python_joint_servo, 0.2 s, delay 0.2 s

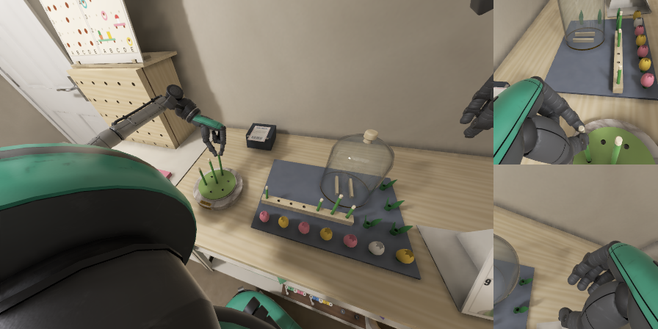R joints 98 28 -65 96 -122 97 -122, 565 -54 317, 0 0 -100, 100 0 0, 30, tips 15 24 125, 21 69 126, 4 70 125, -12 70 122, -28 72 109. L joints -26 73 40 90 121 -87 -40, 364 446 146, -29 -36 -89, -77 64 0, 0, tips 16 -37 124, 16 -54 125, 6 -45 63, -10 -43 56, -22 -41 51. Torso joints 227. Base. Head 42 38. Camera 126 58 501, 49 53 -69, 66 -74 -10
right.servo_j([1.709, 0.489, -1.136, 1.670, -2.129, 1.700, -2.125])
right.gripper.move(0.030)
right.move_thumb(0.015, 0.024, 0.125)
right.move_index(0.021, 0.069, 0.126)
right.move_middle(0.004, 0.070, 0.125)
right.move_ring(-0.012, 0.070, 0.122)
right.move_little(-0.028, 0.072, 0.109)
left.servo_j([-0.454, 1.272, 0.694, 1.579, 2.104, -1.521, -0.705])
left.gripper.move(0.000)
left.move_thumb(0.016, -0.037, 0.124)
left.move_index(0.016, -0.054, 0.125)
left.move_middle(0.006, -0.045, 0.063)
left.move_ring(-0.010, -0.043, 0.056)
left.move_little(-0.022, -0.041, 0.051)
torso.move(0.227)
base.move(0.000, 0.000, 0.000)
head.move(0.733, 0.665)

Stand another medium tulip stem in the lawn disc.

right.move_middle(0.004, 0.069, 0.125)
left.servo_j([-0.454, 1.269, 0.680, 1.575, 2.102, -1.513, -0.717])
left.move_thumb(0.016, -0.051, 0.119)
left.move_index(0.019, -0.040, 0.120)
left.move_little(-0.021, -0.041, 0.052)
